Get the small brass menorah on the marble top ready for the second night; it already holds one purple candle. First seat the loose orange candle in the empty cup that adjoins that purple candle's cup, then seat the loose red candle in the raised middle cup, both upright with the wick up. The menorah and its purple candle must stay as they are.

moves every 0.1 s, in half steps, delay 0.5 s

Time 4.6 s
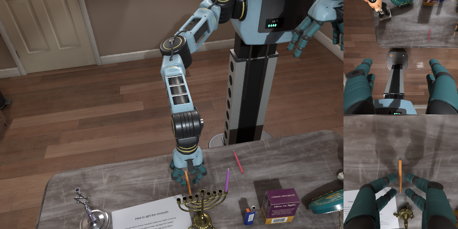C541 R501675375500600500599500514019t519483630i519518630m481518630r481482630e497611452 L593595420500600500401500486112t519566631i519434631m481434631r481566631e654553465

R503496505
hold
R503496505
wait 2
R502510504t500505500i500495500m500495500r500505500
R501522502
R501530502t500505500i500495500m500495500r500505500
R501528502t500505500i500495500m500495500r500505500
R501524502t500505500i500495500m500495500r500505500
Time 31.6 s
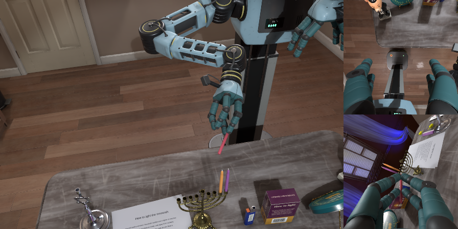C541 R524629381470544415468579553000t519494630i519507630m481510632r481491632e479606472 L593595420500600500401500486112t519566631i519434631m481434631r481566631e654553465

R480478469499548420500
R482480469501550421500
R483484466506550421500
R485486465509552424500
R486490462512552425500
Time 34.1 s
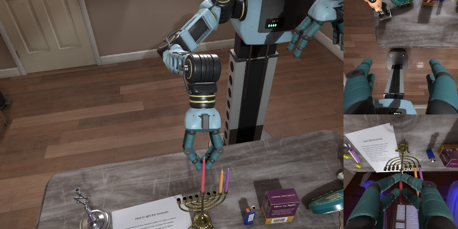C541 R509630353496585447600508504000t519494630i519507630m481510632r481491632e495610453 L593595420500600500401500486112t519566631i519434631m481434631r481566631e654553465

R501500506
R502500508
hold
hold
hold
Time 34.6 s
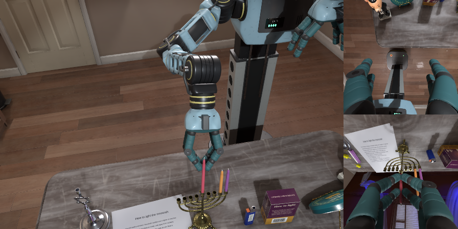C541 R509631354496585447600508504000t519494630i519507630m481510632r481491632e495610453 L593595420500600500401500486112t519566631i519434631m481434631r481566631e654553465

hold
hold
hold
R504498504
hold
Ri500496499
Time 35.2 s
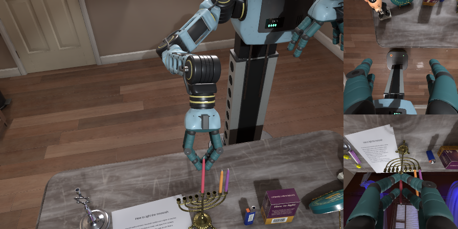C541 R509631354495585447600508504000t519494630i519507630m481510632r481491632e495610454 L593595420500600500401500486112t519566631i519434631m481434631r481566631e654553465

hold
hold
R502496504
hold
hold
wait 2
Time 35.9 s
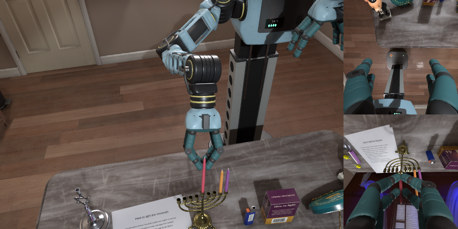C541 R510631354495585447600508504000t519494630i519507630m481510632r481491632e495611454 L593595420500600500401500486112t519566631i519434631m481434631r481566631e654553465

R501496502503500501500
R502496499504500500500
R501496497506500499500
R501498497508500498500
R500496496513500498500
R500494491516500497500
R499494489519500497500
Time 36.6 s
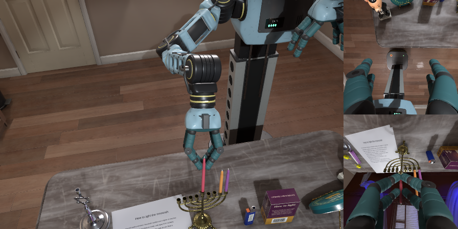C541 R510631354495585448600508504000t519494630i519507631m481510632r481491632e495610453 L593595420500600500401500486112t519566631i519434631m481434631r481566631e654553465

R499494489519500497500
R500494491519500497500
R500494491517500498500
R501496493514500497500
R502498495513500498500
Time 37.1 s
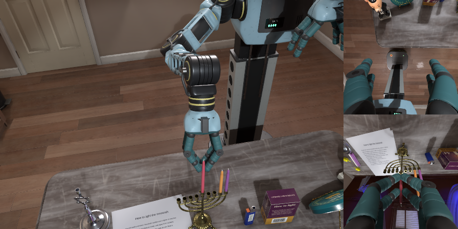C541 R509631352497590456600505505000t519494630i519507631m481510632r481491632e500607448 L593595420500600500401500486112t519566631i519434631m481434631r481566631e654553465

R501502497
R501504497506502499500t500501499
R500504500503500501500
R503502501
R502502504
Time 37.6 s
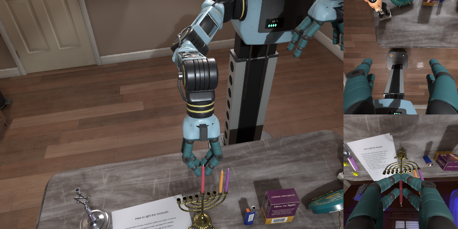C541 R509630350500594467600503506000t519494630i519507631m481510632r481491632e507601443 L593595420500600500401500486112t519566631i519434631m481434631r481566631e654553465

hold
hold
hold
hold
R503500505
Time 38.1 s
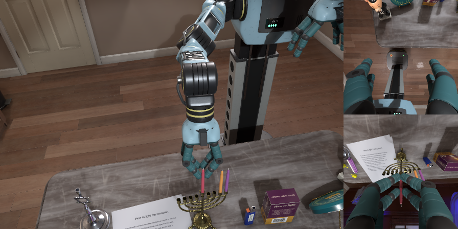C541 R509631349500595470600502506000t519493630i519506630m481510632r481491632e512598441 L593595420500600500401500486112t519566631i519434631m481434631r481566631e654553465

hold
Rt500502499
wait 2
Rt500501500i500498499m500495498r500505498
Rt500497501i500503500m500500499r500500499
Rt500492501i500508501m500505500r500495500
Rt500491501i500510501m500506500r500493500
Ri500507500m500506500
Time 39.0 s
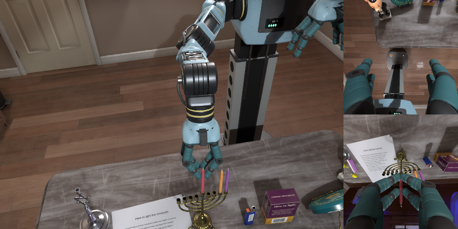C541 R509632350500595470600502506000t519493630i519506630m481510632r481491632e512598441 L593595420500600500401500486112t519566631i519434631m481434631r481566631e654553465

Rt500497500i500504500
hold
hold
R501498506
R502496508
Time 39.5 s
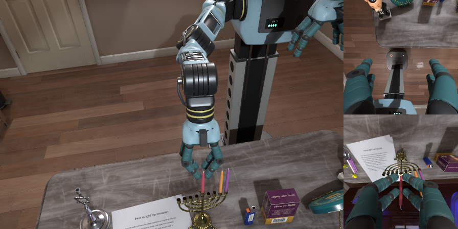C541 R509632349500595470600502506012t519485631i519514631m481514631r481487631e512598441 L593595420500600500401500486112t519566631i519434631m481434631r481566631e654553465

R501494515
R503488523
R501480533
R500470545
R499462556
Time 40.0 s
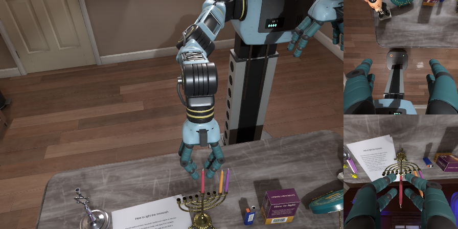C541 R508632350500595470600502506016t519484631i519516631m481516631r481484631e511599441 L593595420500600500401500486112t519566631i519434631m481434631r481566631e654553465

R499458570
R498454586
R498454599
R496458605
R497462602e441502556
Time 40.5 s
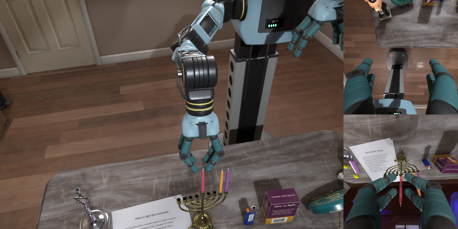C541 R508628355499595470600503506016t519484631i519516631m481516631r481484631e504602445 L593595420500600500401500486112t519566631i519434631m481434631r481566631e654553465

R498468590e448494552
R498474577e454482547
R499480556e467482536
Re481484520
hold
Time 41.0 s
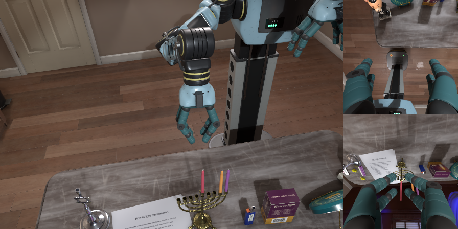C541 R507620372499595469600503506016t519484631i519516631m481516631r481484631e491605456 L593595420500600500401500486112t519566631i519434631m481434631r481566631e654553465

hold
hold
hold
hold
hold
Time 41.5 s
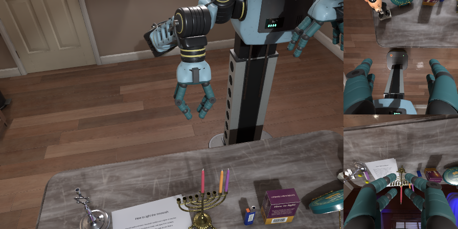C541 R507616385499595469600503506016t519484631i519516631m481516631r481484631e484602463 L593595420500600500401500486112t519566631i519434631m481434631r481566631e654553465

hold
R502496504
hold
hold
hold
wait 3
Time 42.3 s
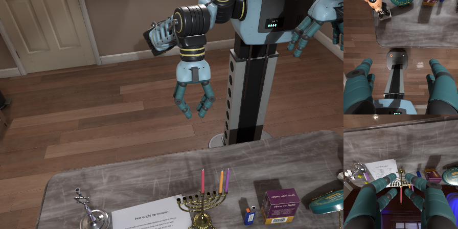C541 R507615385500595470600502506016t519484631i519516631m481516631r481484631e484602463 L593595420500600500401500486112t519566631i519434631m481434631r481566631e654553465

hold
hold
hold
hold
hold
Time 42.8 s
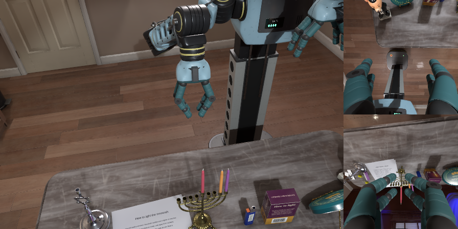C541 R507615385500595470600502506016t519484631i519516631m481516631r481484631e484602463 L593595420500600500401500486112t519566631i519434631m481434631r481566631e654553465

hold
hold
hold
hold
hold
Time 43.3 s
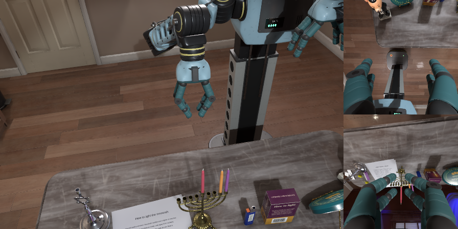C541 R507615385500595470600502506016t519484631i519516631m481516631r481484631e484602463 L593595420500600500401500486112t519566631i519434631m481434631r481566631e654553465

done
